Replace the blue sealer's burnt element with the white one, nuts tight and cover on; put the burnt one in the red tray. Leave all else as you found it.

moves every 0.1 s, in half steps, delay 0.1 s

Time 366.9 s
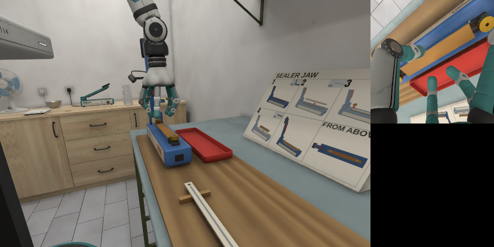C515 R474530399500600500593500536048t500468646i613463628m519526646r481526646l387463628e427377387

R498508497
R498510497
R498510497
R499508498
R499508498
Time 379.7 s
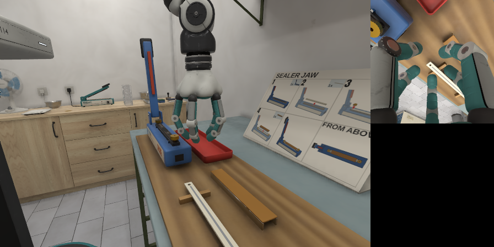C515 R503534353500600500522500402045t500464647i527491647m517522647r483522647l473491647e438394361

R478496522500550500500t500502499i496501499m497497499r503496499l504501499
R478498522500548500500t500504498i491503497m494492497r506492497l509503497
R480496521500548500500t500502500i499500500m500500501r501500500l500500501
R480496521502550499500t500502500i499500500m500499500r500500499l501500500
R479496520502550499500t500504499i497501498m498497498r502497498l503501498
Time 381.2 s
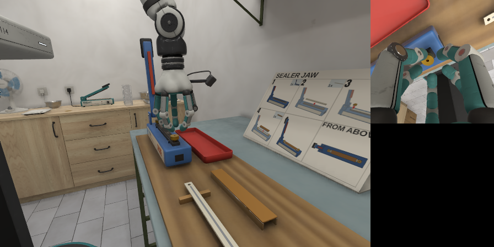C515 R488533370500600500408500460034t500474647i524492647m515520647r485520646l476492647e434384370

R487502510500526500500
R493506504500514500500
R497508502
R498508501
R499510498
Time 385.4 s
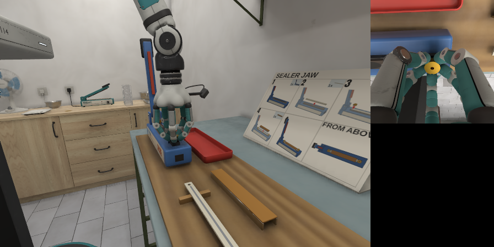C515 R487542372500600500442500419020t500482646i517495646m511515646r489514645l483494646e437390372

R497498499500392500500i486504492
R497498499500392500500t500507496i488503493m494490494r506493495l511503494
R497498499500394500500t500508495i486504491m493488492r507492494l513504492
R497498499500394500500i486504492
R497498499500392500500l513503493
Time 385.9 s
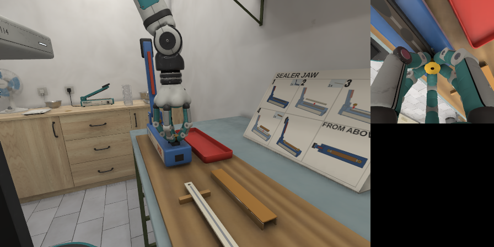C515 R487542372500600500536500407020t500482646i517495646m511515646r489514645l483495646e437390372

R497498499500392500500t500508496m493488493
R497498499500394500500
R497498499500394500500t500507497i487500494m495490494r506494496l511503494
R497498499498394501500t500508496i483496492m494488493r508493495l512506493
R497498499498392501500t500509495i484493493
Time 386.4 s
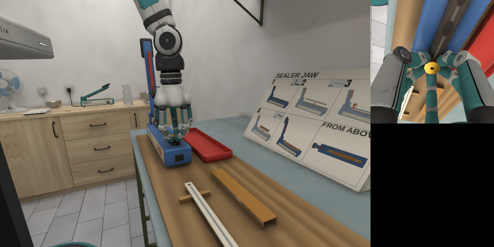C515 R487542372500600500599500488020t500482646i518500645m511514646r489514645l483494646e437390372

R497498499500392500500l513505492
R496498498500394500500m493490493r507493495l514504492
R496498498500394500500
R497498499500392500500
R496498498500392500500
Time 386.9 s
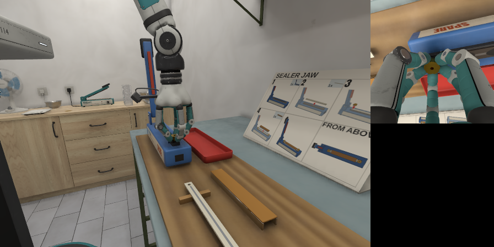C515 R487542372500600500564500577019t500482645i517497646m511513645r490515645l483496646e437390372

R496498498500394500500i484496492m492491494r505492495l515502492
R497498499500394500500
R497498499500394500500
R498498497500392500500
R498498497500392500500
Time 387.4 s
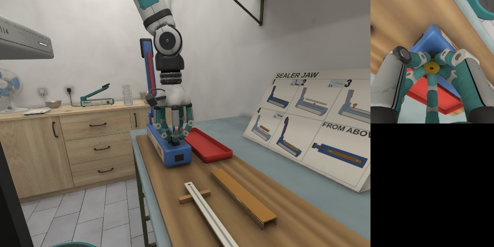C515 R487542373500600500471500596019t500482645i517497646m511513645r490514645l482496646e437390372

R499498498500394500500t500510495i484495492m493492495r506493496l515502492
R499498498499394498500
R499498498499394498500i485497492m493493495r505494496l514502492
R499496498500420500500t500505498i493499497m497497498r502497498l507501497
R499494498500464500500t500500499i500501500m500500499r499500500l500501500
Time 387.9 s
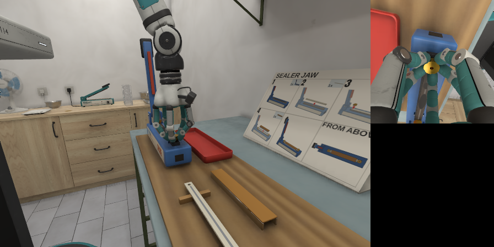C515 R486542372500600500405500530019t500481646i517496646m511513646r490514645l482496646e437390372

R499494498502518499500t500499500m500501500l499500500
R499494498502570499500i500499500r500501500
R499496498500598500500t500499500i500499500m500501500l500499500
R499498498500606500500i501499499m501501499r499501499l499499499
R498498501500608500500t500497499i504499499m502503499r498502499l497498499
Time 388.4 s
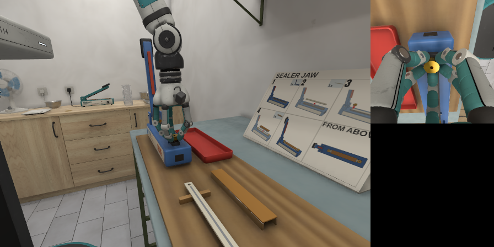C515 R487541372500600500427500568023t500480646i519496646m512515646r489516646l480495646e437389372

R497498499500608500500t500498500r497502499
R499498498500606500500i503499500m502502501r498502500
R499498498500606500500t500498501i503498501m502502501r499502501l498499501
R497498499500606500500i502498501m501502501r499502502
R497498499500606500500m501502501l499499501
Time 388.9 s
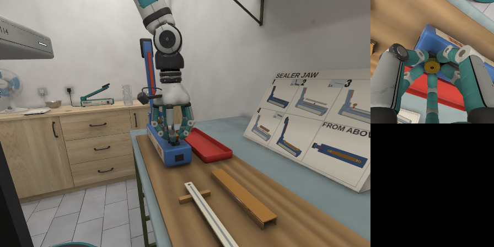C515 R487541372500600500517500598030t500477646i523494646m514518646r487519645l477494646e437389372

R499498498500608500500i501498501r499501501
R500498500500608500500t500499500
R500500500502606499500m500501500
R497500499502606499500
R496498498500606500500m500501500
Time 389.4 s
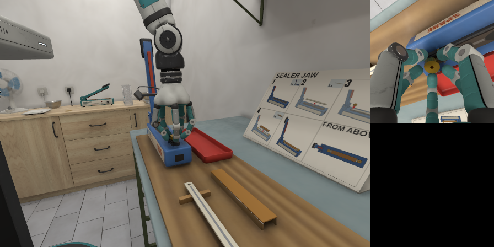C515 R487541372500600500592500540033t500475646i524492647m515520646r486520646l477493646e437389372

R499498498500606500500
R500498500500606500500
R499498498500608500500
R497498499500608500500
R497498499500606500500
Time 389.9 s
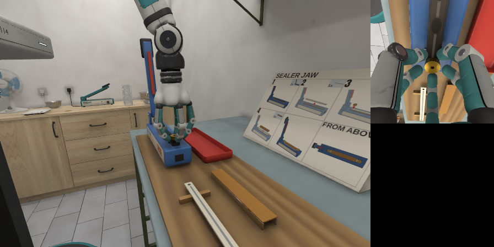C515 R487541372500600500583500444034t500475646i524492647m515520646r486520646l477493646e437390372

R497498499500606500500
R499498498502606499500
R499498498502606499500
R499498498500606500500
R499498498498608501500
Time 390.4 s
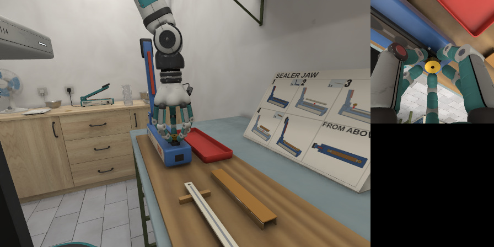C515 R487541372500600501500501400034t500475646i524492647m515520646r486520646l477493646e437389371

R497498499500608500500
R497498499499606498500
R497498499499606498500t500502500i497501499m499498500r501498500l502500500
R500498500500606500500t500504500i495502499m498496500r502496500l504501500
R499500498500594500500i495502500m497496500r503496500l504501500
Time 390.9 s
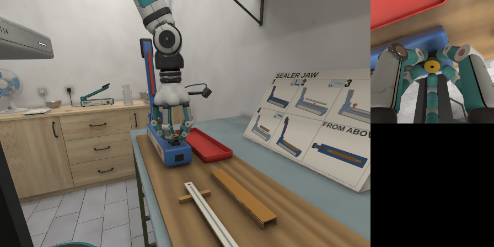C515 R487541372500600500416500446032t500476646i523492647m514520646r486520646l477493646e437389372

R499502498500554500500t500504500i496501500m497496500r503496500l504501500
R497502499500518500500t500504500i496501500m497496500r503496500l504501500
Rt500501500i499500499m499499499r501499499l501500499
Rt500503498i494502497m496495497r504495497l506502497
Rt500507496i488504494m493491494r507491494l511504494
Rt500510495i485505492m492489492r508488492l514505492
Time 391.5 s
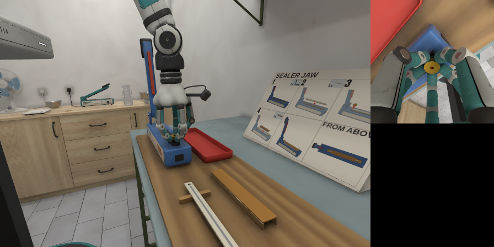C515 R487542372500600500403500477021t500481646i518494646m511515646r489515646l482494646e437390372

R497498499500486500500m493490493
R497498499500448500500t500508496l513504493
R497498499500412500500
R497498499500396500500r508490493
R497498499500392500500m494490494l512505493
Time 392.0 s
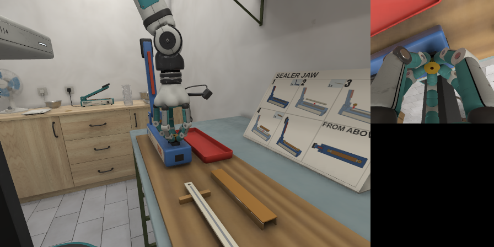C515 R487542372500600500422500437019t500482645i517494646m510514645r490514645l483494645e437390372

R497498499500392500500
R497498499500392500500
R497498499501394502500
R497498499501394502500
R497498499500394500500
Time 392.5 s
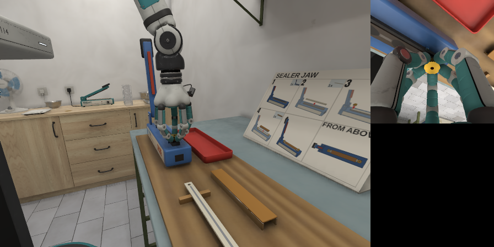C515 R487542372500600500510500401019t500482645i517494646m510514645r490514645l483494645e437390372

R497498499500392500500
R497498499500392500500
R497498499500394500500
R497498499500394500500
R497498499500392500500
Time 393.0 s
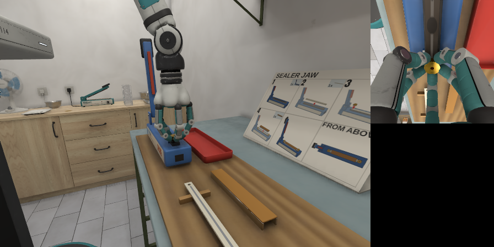C515 R487542372500600500589500454019t500482645i517494646m510514645r490514645l483494645e437390372

R497498499500392500500
R497498499500394500500
R497498499500394500500i486504492m495489494r507489494
R497498499500394500500
R497498499500392500500
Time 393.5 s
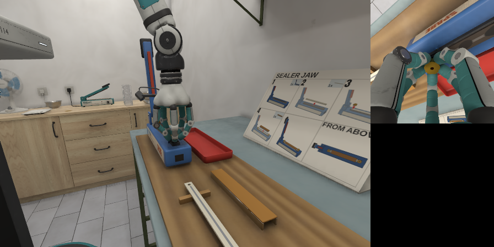C515 R487542372500600500587500549019t500482645i517494646m510514645r490514646l483494645e437390372

R497498499500392500500
R497498499500394500500
R497498499500394500500
R497498499499392498500
R497498499499392498500
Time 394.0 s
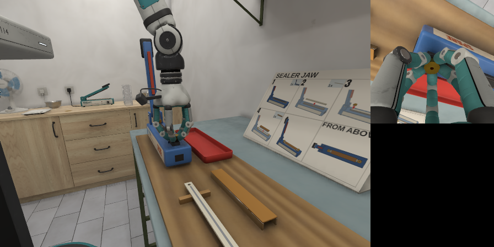C515 R487542372500600500506500600019t500482645i517494646m510514645r490514646l483494645e437390372

R497498499500394500500
R499498498500394500500
R499498498500394500500
R499498498500394500500
R499498498500396500500t500507496i488504494m496491495r506491494l510505495
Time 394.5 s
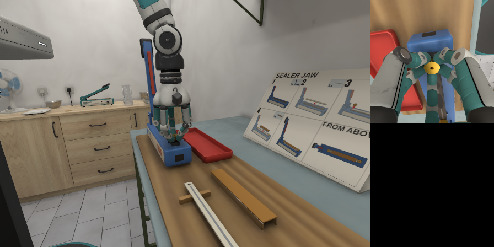C515 R487542372500600500420500560019t500482645i517494646m510514645r490514646l483494645e437390372

R497496499500428500500t500503499i495502498m498496498r503496498l504502498
R497494499t500499500i501500500m500501500r500501500l500499500
R499494498499530498500
R499496498499578498500m501501500r499501500l499500500
R497496499500602500500t500499499i501500499
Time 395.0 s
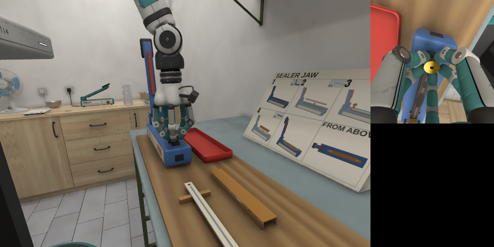C515 R487541372500600500408500539022t500480646i518494646m511515646r489516647l481493646e437389372

R497498499502606499500t500498500i502499500m501502500r498501500l498500500
R499498498500606500500t500496500i503499500m502503500r498502500l497499499
R499498498500606500500t500497500m502502500
R500498500500608500500t500499500i502499500m502502500r499502500l498499500
R498498501500608500500t500499501i502499501m501502501r498503500
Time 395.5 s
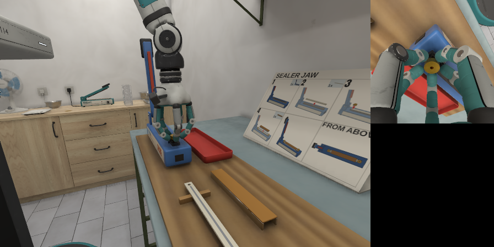C515 R487541372500600500482500598029t500476646i521493646m513518646r487517646l478493645e437389372

R497498499500606500500i502499501m501502501l499499501
R499498498500606500500t500499501i502500501m501502501l499500501
R499498498500606500500t500499500i502500500
R499500498500606500500m501501500l499500500
R497500499500608500500
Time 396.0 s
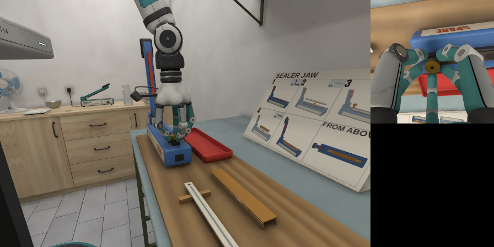C515 R487541372500600500572501569033t500475647i523492647m514520647r485520646l477492647e437389372

R499498498500608500500
R499498498500606500500
R499498498500606500500
R497498499500606500500
R497498499499606498500
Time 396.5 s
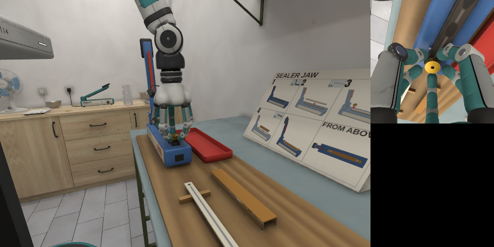C515 R487541372499600500597501477034t500475646i524492646m515520647r485520646l476492646e437390372

R497498499499608498500
R500498500502608499500
R500498500502606499500
R499498498500606500500
R497498499500606500500
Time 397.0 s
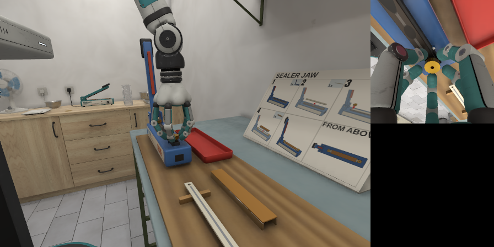C515 R487541372500600500534500406034t500475646i524492646m515520647r485520646l476492646e437389372

R497498499500606500500
R497498499500606500500
R499498498500608500500
R499498498500608500500
R499500498500606500500t500503500i497501500m498497500r502498500l503501500
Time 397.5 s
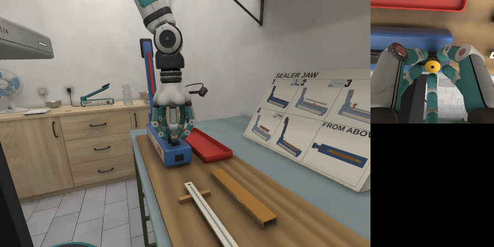C515 R487541372500600500448500414034t500475646i524492646m515520647r485520646l476492646e437389372

R497500499500606500500t500505500i496501500m497496500r503496500l504501500
R497498499499586498500i496501500
R497498499499546498500t500505500i495502500m497496500r503496500l504501500
R499500498t500504500i495502500m497497500r503496500l504502500
Rt500500499i499500499m499499499r501499499l501500499
